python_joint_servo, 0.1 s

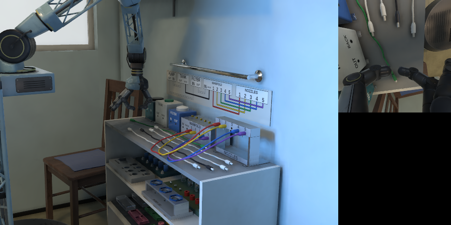R joints 24 50 40 114 126 -39 66, 636 68 82, -4 -2 -100, -97 25 3, 14, tips 0 -20 158, 30 125 157, 0 18 160, -30 125 157. Torso joints 539. Camera -270 -1702 491, 52 83 -21, 85 -53 0
arm.servo_j([0.426, 0.877, 0.699, 1.994, 2.203, -0.683, 1.157])
arm.gripper.move(0.014)
arm.move_thumb(0.000, -0.020, 0.158)
arm.move_index(0.030, 0.125, 0.157)
arm.move_middle(0.000, 0.018, 0.160)
arm.move_ring(-0.030, 0.125, 0.157)
torso.move(0.539)

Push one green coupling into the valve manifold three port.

arm.servo_j([0.439, 0.936, 0.734, 1.959, 2.133, -0.696, 0.949])
arm.move_index(0.030, 0.124, 0.157)
